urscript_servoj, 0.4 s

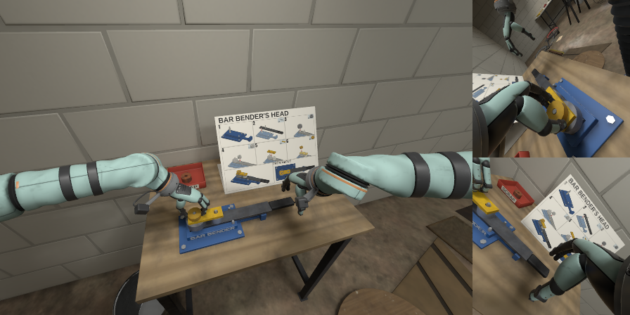R joints 97 74 -89 127 -141 68 -125, 482 -160 154, 0 0 -100, 97 25 0, 71, tips 13 -2 105, 18 81 106, 4 81 105. L joints 79 64 -76 104 120 -54 -19, 482 122 92, 0 1 -100, -16 99 1, 33, tips 14 -17 104, 17 -64 105, 3 -62 105. Torso joints 231. Base. Camera 159 -1 548, 79 -1 -61, -1 -100 0
servoj([1.6945, 1.2847, -1.5600, 2.2114, -2.4533, 1.1800, -2.1894]) # right
rq_move(31) # right
set_thumb([0.013, -0.002, 0.105]) # right
set_index([0.018, 0.081, 0.106]) # right
set_middle([0.004, 0.081, 0.105]) # right
servoj([1.3708, 1.1130, -1.3205, 1.8122, 2.0935, -0.9421, -0.3316]) # left
rq_move(149) # left
set_thumb([0.014, -0.017, 0.104]) # left
set_index([0.017, -0.064, 0.105]) # left
set_middle([0.003, -0.062, 0.105]) # left
set_torso([0.231])
set_base([0.000, 0.000, 0.0000])

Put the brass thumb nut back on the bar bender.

servoj([1.6957, 1.2861, -1.5597, 2.2157, -2.4550, 1.1828, -2.1874]) # right
set_middle([0.004, 0.082, 0.105]) # right
servoj([1.3756, 0.9116, -1.2343, 1.4858, 2.5750, -1.5490, -0.9367]) # left
rq_move(188) # left
set_thumb([0.014, -0.016, 0.103]) # left
set_middle([0.003, -0.063, 0.105]) # left
set_base([0.000, 0.000, -0.0001])
